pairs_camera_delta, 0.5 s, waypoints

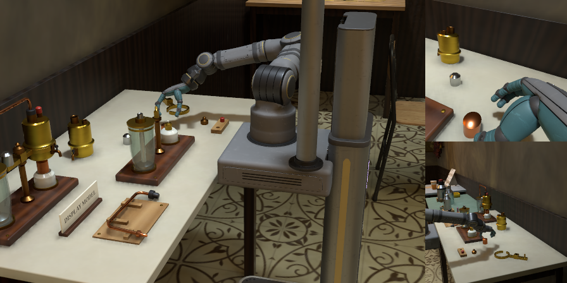R -151 -97 1905, -16 97 -16, -95 -10 30, 52, tips 13 7 104, 20 71 106, 5 72 105. Base. Camera 733, -3 -92 -40

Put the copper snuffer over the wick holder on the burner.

position x=-6 y=+47 z=-9 rotation rx=-0.2 ry=+0.6 rz=+0.3 grip=+1 thumb thumb_x=+0 thumb_y=+0 thumb_z=+0 index index_x=+0 index_y=+0 index_z=+0 middle middle_x=+0 middle_y=+0 middle_z=+0 | base forward=+0 left=+0 turn_left=+0.0
